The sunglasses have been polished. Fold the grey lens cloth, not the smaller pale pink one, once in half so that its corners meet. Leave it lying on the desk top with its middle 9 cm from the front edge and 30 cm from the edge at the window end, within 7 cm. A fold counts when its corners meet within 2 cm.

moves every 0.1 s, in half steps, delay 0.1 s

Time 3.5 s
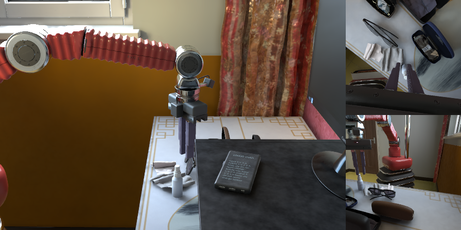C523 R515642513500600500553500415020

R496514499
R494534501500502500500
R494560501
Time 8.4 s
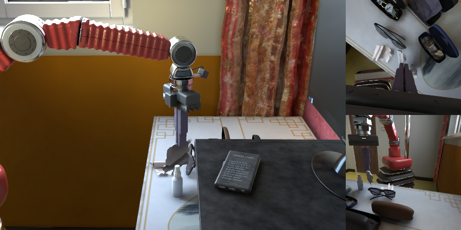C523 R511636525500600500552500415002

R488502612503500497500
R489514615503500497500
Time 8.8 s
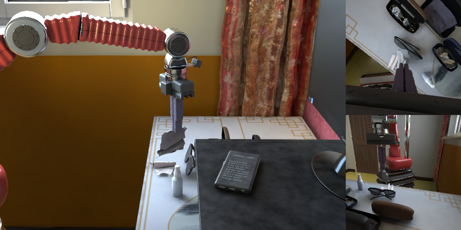C523 R508636544502600501552500415002

R490512613503500495500
R487514614503500497500
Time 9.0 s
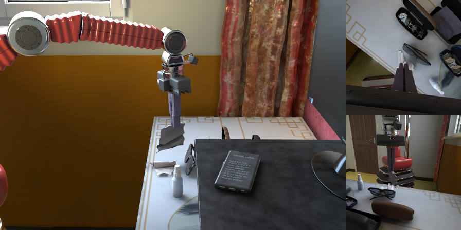C523 R507637558505600502552499414002

R487512614503500497500
R490512613503500495500
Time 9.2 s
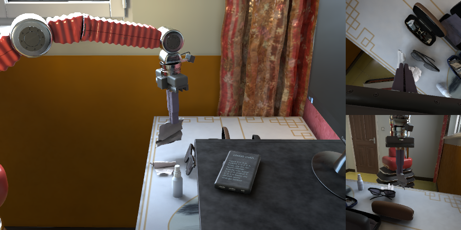C523 R506639569506600503552499414002

R491516605
R499530574503500497500
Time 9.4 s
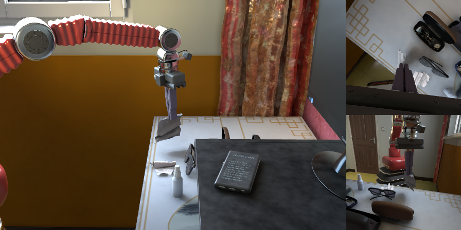C523 R505640578507600503552499414002

R509544533
R524548487
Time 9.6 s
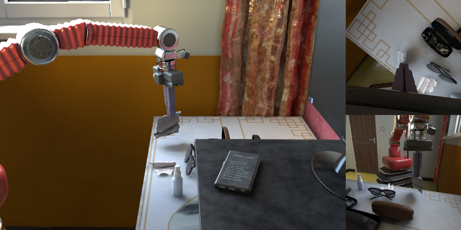C523 R504644587508600504552499414002

R528544461
R531538446
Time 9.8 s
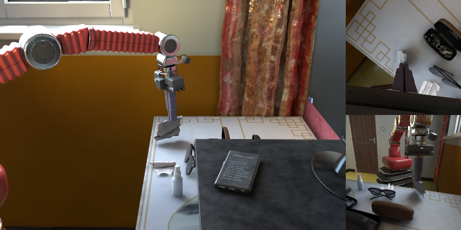C523 R506648586508600504552499414002

R531536446
R531538448
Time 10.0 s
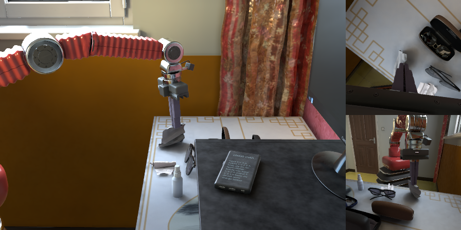C523 R510653580508600505552500414002

R528538453
R524532460
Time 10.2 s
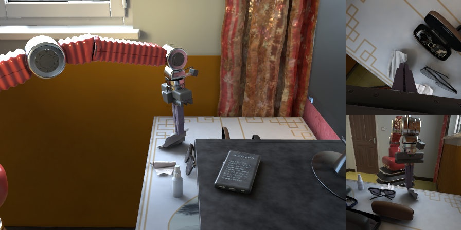C523 R512656576508600505552500414002

R518526469
R510512484
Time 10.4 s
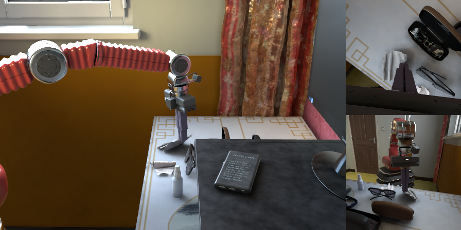C523 R515660571508600505552500414002

R504504493
hold
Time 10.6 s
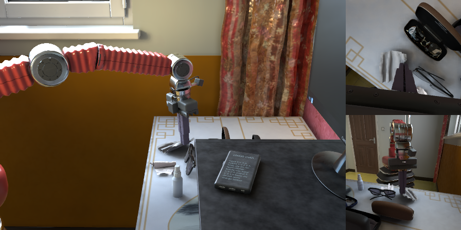C523 R516662570508600505552500414002

hold
hold
R489486514491498496500
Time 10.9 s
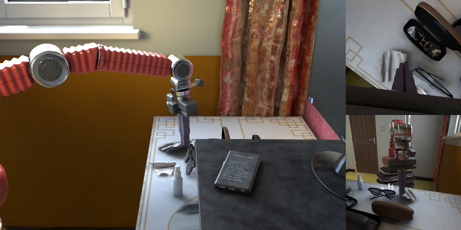C523 R516662570509600505552499414002

R477478527481498491500
R467476544470500487500
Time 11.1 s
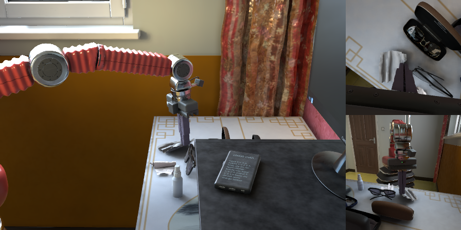C523 R516661570509600503552498415002

R465488545466500486500
R462502547465500483500
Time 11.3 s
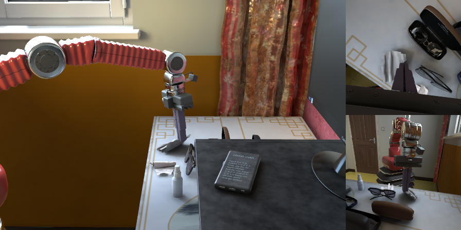C523 R513659574513599494552488415002

R466512541465500483500
R471524534466500486500
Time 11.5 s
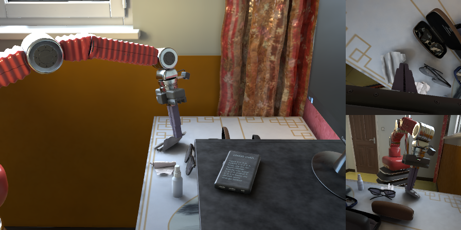C523 R509659578519597482551475418002

R479530526468500486500
R488532518476500490500
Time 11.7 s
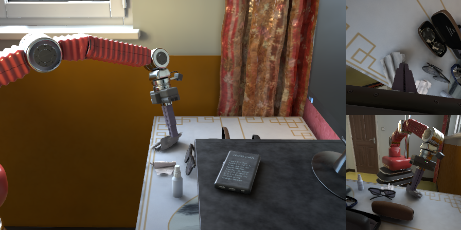C523 R505662583525592469549460422002

R491532512483500494500
R495520503491500496500
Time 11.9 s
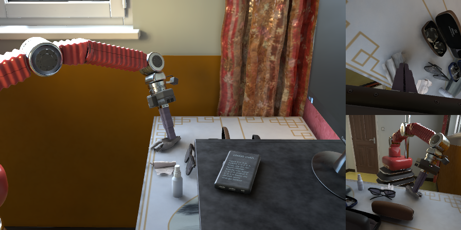C523 R504665584528589463547454425002

hold
hold
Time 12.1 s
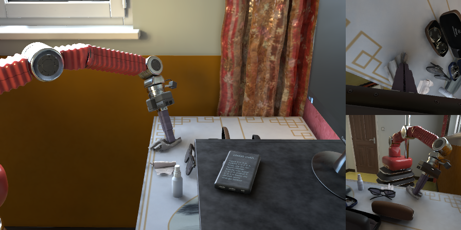C523 R504668585529586459546450427002

R500498500
hold
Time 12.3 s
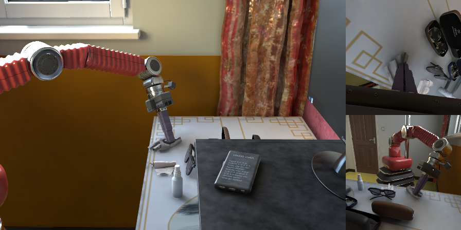C523 R504667585529586459546450427002

R502492499501494502500
R506478493505482505500
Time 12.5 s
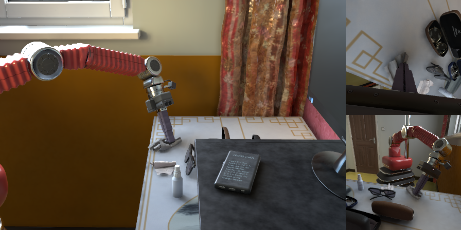C523 R504667585529587460548450427002

R509466488506472510500
R511464486508468510500
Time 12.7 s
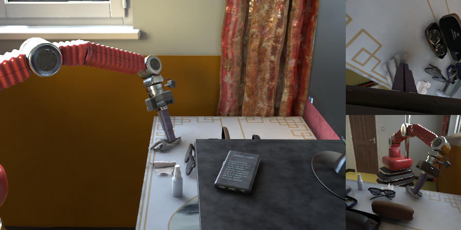C523 R504665584530588463553452430002

R518472484509468513500
R525480481513468515500
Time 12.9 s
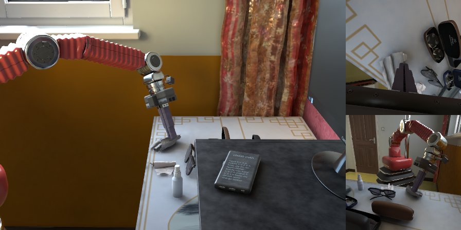C523 R506662582531590468562456435002

R532490479512470517500
R537496476513474515500
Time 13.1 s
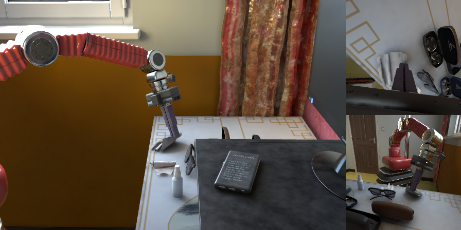C523 R509660580528593477573464442002

R540502477509480513500
R540504479508486510500
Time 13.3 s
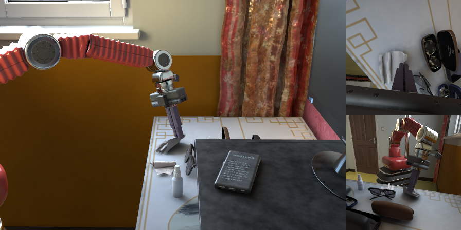C523 R513660577525595483579470447002

R530506487505492505500
hold
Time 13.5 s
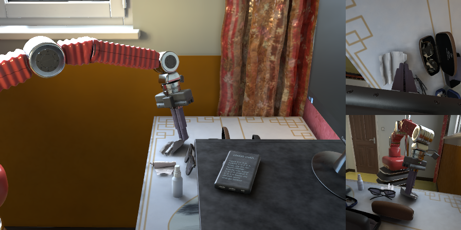C523 R516661576523596485581473449002

hold
hold
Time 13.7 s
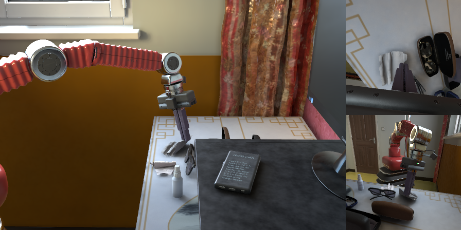C523 R517661576523596486582473449002

hold
R496492501494496492500
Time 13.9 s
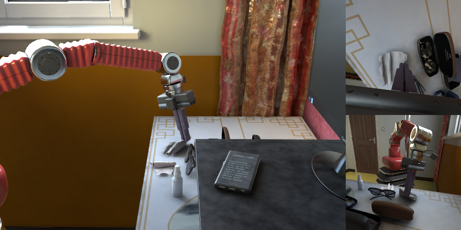C523 R517661576523596486582473449002

R491486504488492483500
R484480506484488474500
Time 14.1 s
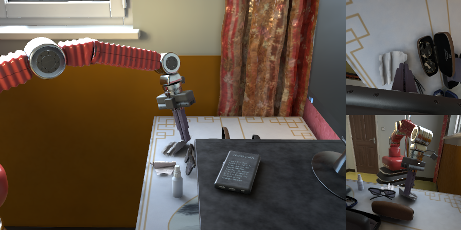C523 R517661576526595484582469451002

R482482506484488472500
R480482508486488472500
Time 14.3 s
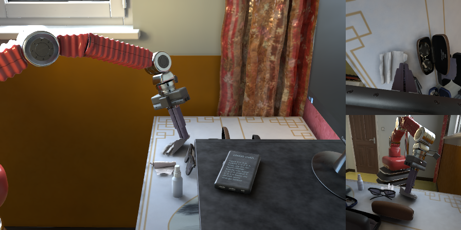C523 R515659576536591480580459457002

R478484507486488474500
R474490506486488472500
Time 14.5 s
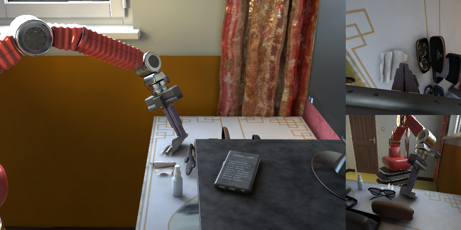C523 R513657577548585477576447463002

R471496508486488472500
R471500508488488474500
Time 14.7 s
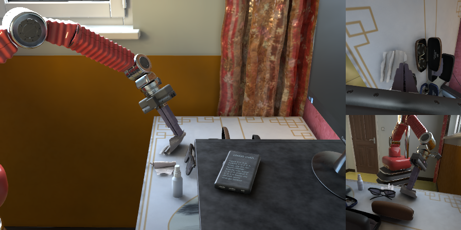C523 R510657578557578475572438469002

R475504509491490479500
R485504505495494486500
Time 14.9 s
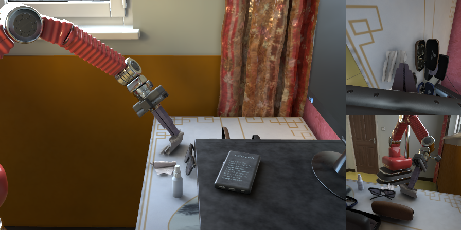C523 R508658578562574475569433473002

hold
hold
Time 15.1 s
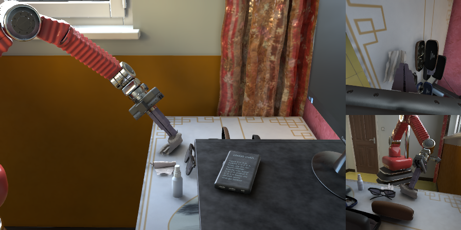C523 R507658579566571475566430475002

hold
hold
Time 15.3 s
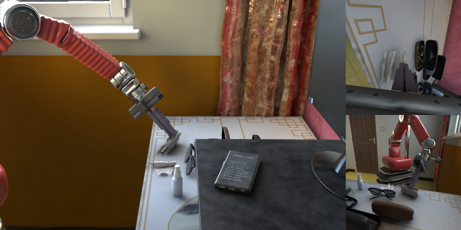C523 R507658579566571475567430475002

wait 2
R499498498
hold
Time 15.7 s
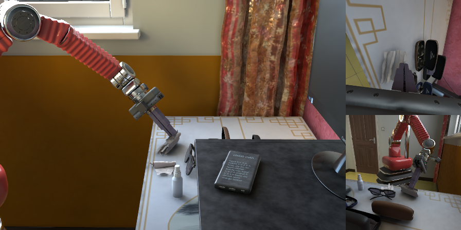C523 R507658579566571475567430475002

hold
hold
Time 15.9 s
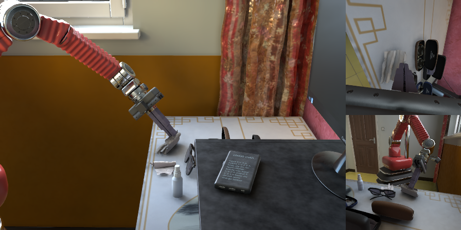C523 R506658578566571475567430475002

R504492501496498491500
R506486501492498482500
